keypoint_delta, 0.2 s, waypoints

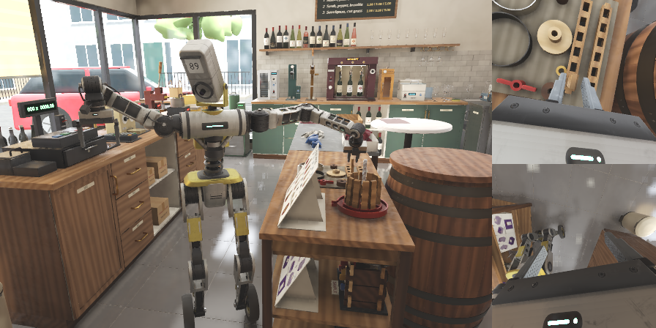R -541 270 1233, 0 100 0, -97 0 -23, 110. L 558 501 1755, 10 85 52, 98 0 -20, 29. Base. Camera 645, -1 28 96, 100 2 0

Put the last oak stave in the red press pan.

R500500499 L500499500479500505523500497 B500500500
